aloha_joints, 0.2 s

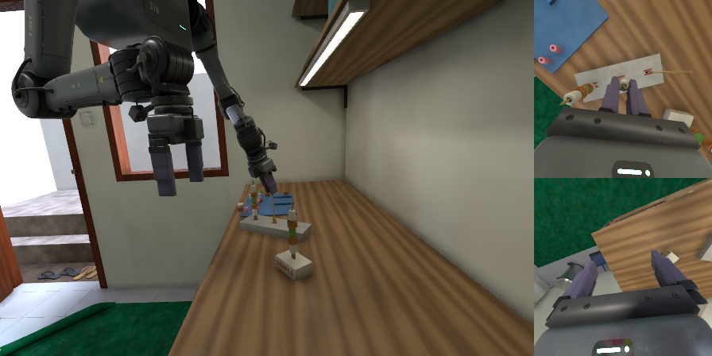R joints -33 -5 8 131 5 -98 -14, 239 -290 298, 0 0 -100, 0 100 0, 94. L joints 11 28 -67 96 -6 -84 -60, 323 141 165, 25 28 -93, 74 -67 0, 18. Torso joints 734. Base. Camera 488 -696 394, -20 96 -21, 98 20 -6
[0.187, 0.495, -1.168, 1.681, -0.102, -1.460, -1.047, 0.19, -0.570, -0.082, 0.148, 2.292, 0.081, -1.716, -0.250, 1.00, 0.734, 0.000, 0.000, 0.000]

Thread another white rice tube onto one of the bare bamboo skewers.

[0.215, 0.454, -1.239, 1.527, -0.037, -1.350, -1.054, 0.17, -0.571, -0.083, 0.149, 2.293, 0.081, -1.717, -0.252, 1.00, 0.733, 0.000, 0.000, 0.000]
